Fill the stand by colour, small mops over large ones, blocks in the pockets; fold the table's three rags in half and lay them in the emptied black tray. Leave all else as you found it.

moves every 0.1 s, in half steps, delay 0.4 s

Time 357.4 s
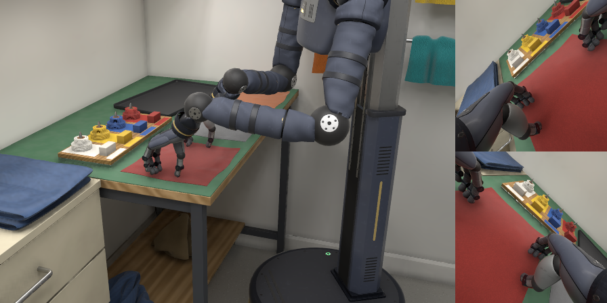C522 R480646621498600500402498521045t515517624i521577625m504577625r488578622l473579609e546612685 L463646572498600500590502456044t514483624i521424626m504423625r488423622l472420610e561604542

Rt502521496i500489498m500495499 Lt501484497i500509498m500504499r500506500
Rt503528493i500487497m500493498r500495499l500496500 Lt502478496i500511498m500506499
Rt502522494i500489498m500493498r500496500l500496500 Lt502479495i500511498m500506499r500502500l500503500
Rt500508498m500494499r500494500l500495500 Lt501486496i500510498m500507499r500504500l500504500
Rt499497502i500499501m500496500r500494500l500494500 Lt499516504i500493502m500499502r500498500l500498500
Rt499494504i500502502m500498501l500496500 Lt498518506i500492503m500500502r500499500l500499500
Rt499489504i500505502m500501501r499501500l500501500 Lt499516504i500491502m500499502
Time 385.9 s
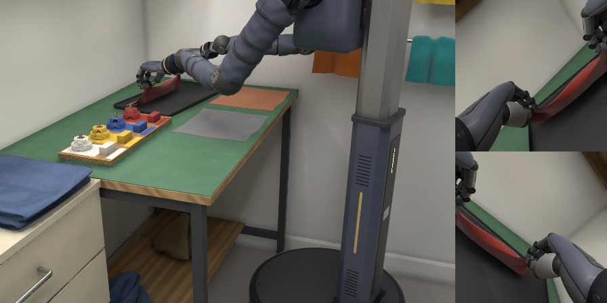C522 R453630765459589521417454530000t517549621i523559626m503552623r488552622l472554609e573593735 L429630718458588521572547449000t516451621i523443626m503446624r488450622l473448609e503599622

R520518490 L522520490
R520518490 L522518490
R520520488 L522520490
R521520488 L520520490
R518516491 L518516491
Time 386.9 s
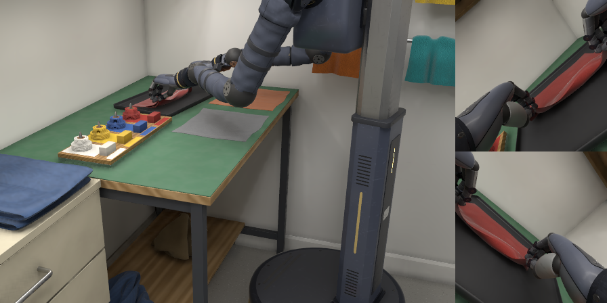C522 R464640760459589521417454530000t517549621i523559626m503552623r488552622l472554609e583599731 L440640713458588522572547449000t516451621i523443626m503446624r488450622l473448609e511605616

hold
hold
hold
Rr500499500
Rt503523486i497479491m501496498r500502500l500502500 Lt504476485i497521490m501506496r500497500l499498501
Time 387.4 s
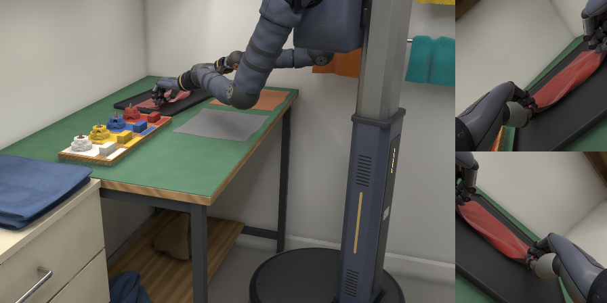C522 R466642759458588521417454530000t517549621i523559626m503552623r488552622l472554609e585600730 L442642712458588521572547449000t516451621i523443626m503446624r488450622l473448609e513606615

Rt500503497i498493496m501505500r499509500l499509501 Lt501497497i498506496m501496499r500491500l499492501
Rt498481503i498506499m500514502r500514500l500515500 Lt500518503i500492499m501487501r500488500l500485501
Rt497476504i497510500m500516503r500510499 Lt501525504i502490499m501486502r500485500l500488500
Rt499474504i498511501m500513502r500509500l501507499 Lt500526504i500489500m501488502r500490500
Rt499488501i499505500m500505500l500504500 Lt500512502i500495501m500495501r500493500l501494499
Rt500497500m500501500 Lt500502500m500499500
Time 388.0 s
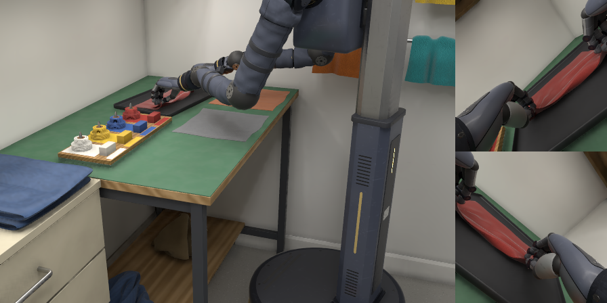C522 R466642759459589521417454530000t517548620i524560625m504555623r487557622l472559610e585600730 L442642712458588521572547449000t515451620i520440626m503444623r488444622l472442610e513606615

Rt500502500i500499500m500499500 Li500501500
R500492500499500498500 L500492500499500496500
R500480500498500492500 L500480500498500492500
R500470500495500489500 L500472500495500489500
R500468500495500489500 L500470500492500488500e468488499
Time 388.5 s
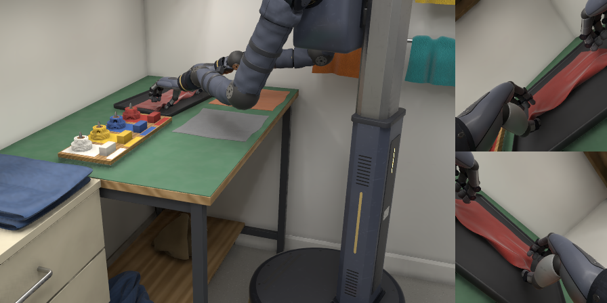C522 R466642759458589521417454530030t515524624i521569625m504570625r487569622l472571610e585600730 L442642712458588521572547449030t515476624i521431626m504431625r488431622l473429609e513606615

R499468498494498487500 L500466500492500488500e457482495
R500468500494500487500 L499468498494500487500e462482498
R500472500495500489500 L500472500495500489500
R501478498496500493500 L500478500495502491500
R502486499496500495500 L500486500
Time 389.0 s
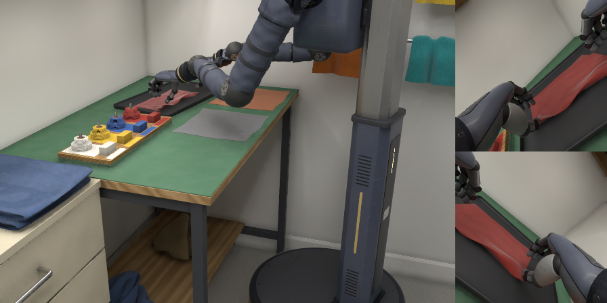C522 R466636759465592518413461531028t515525624i521569625m504569625r487569622l472571610e584597735 L442636712465592518576539447029t515475624i521431625m504431625r488431622l473428609e509604615

L500494500
hold
hold
hold
R498498501e499506490
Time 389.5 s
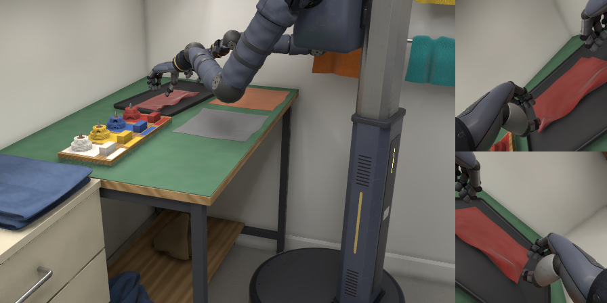C522 R466631758473595514410470533028t515525624i521569625m504569625r487569622l472571610e582593740 L442630712472595514578531446029t515475624i521431625m504431625r488431622l473428609e503601616

Re497518474
R500500500e495526460
Re493528454
Re491526453
Re492518465
hold
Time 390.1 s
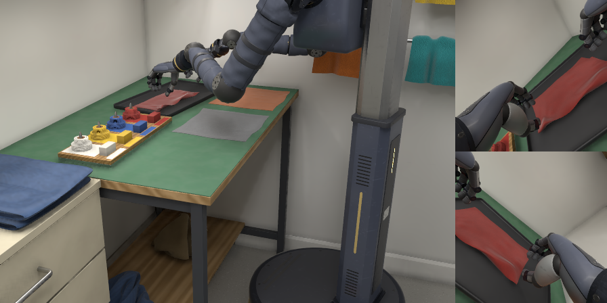C522 R466630758473595514410470533028t515525624i521569625m504569625r487569622l472571610e581596735 L442631712472595514578531446029t515475624i521431625m504431625r488431622l473428609e503601616

hold
hold
R491506505501500502500
R480514510499502504500
R472518512499504504500
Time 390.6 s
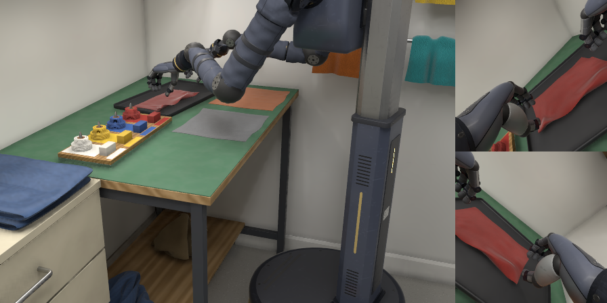C522 R466630758473595514410470533028t515525624i521569625m504569625r487569622l472571610e579600728 L442631711473595514578531446029t515475624i521431625m504431625r488431622l473428609e503601616

R469520515499504504500e474488503
R471520514499502504500e474482511
R475518515499502504500e476484509
R482514509499502504500
R489514505499502502500
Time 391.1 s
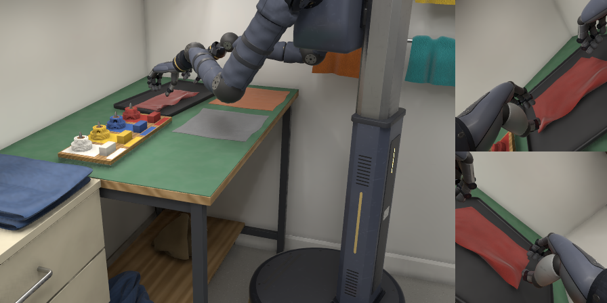C522 R462634760471595514412468534028t515525624i521569625m504569625r487569622l472571610e574598728 L442631712472595514578531446029t515475624i521431625m504431625r488431622l473428609e503601616

R493510504
R496510501
R499512498
R502514499
R500512500
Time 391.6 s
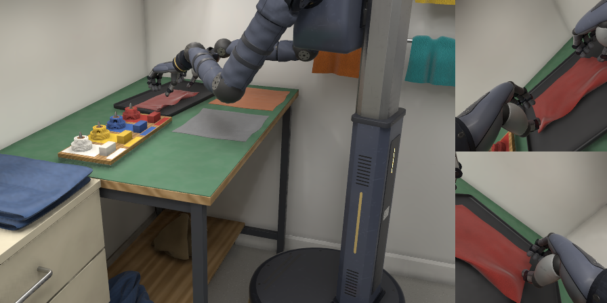C522 R456638764468594513413466536028t515525624i521569625m504569625r487569622l472571610e570595729 L442631712472595514578531446029t515475624i521431625m504431625r488431622l473428609e503601616

R500510500
R500512500
R502512499
hold
R500502500
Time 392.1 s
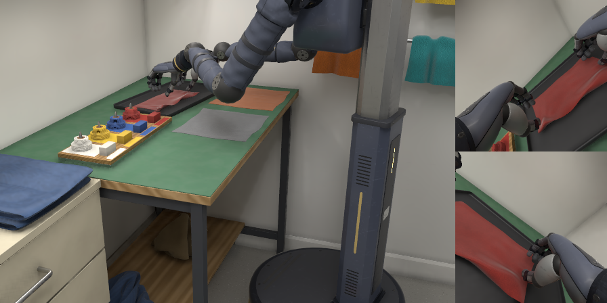C522 R456641764468594513413465536028t515525624i521569625m504569625r487569622l472571610e569596728 L442631712472595514578531446029t515475624i521431625m504431625r488431622l473428609e503601616

hold
Rt500499500
hold
R504502499
R510502497
R511500495
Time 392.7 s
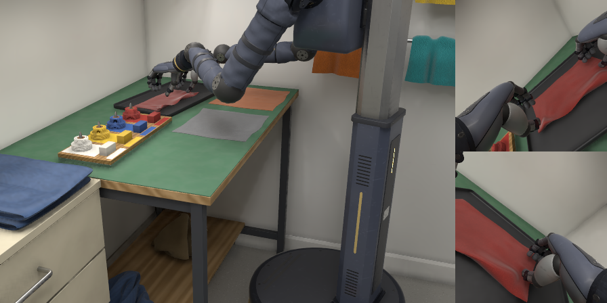C522 R456643763468594513413465536028t515526624i521569625m504569625r487569622l472571610e569596728 L442631712472595514578531446029t515475624i521431625m504431625r488431622l473428609e503601616

R511500495t500498500
R509500495
R509500495t500498500
hold
Rt500498501
hold
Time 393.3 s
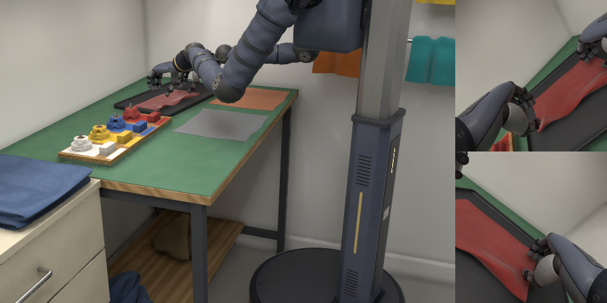C522 R458643763468594514413465536028t515526624i521569625m504569625r487569622l472571610e572597727 L442631712472595514578531446029t515475624i521431625m504431625r488431622l473428609e503601616

Rt500498501
hold
R500502500
R500500500
R500490500
R501480502
R502476506496504495500
R505478511494506487500t500501500
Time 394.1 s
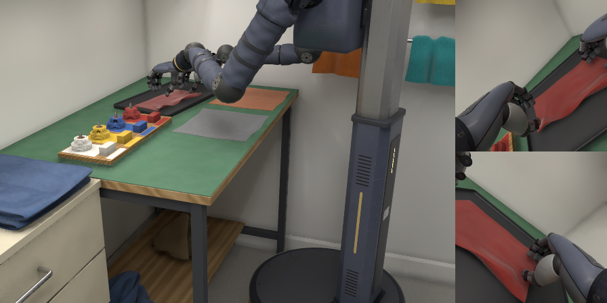C522 R459643762468594513413465536028t515525625i521569625m504569625r487569622l472571610e572598727 L442631712472595514578531446029t515475624i521431625m504431625r488431622l473428609e503601616

R504484513490508480500
R504492515490510478500t500501499
R504494515490510478500
R505494517490508478500
R504494515490508480500
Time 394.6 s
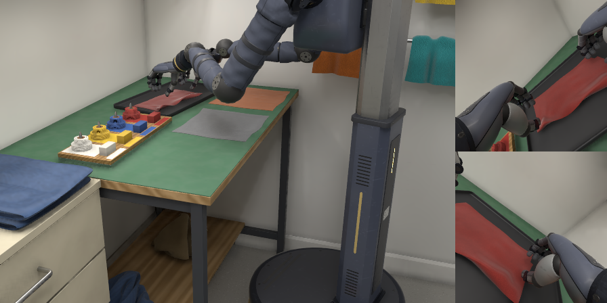C522 R460639763473595512413470539030t515524625i521569625m504569625r487569622l472571610e572597728 L442631712472595514578531446029t515475624i521431625m504431625r488431622l473428609e503601616

R503496512494506485500
R502498506496504493500
hold
hold
Ri500501500
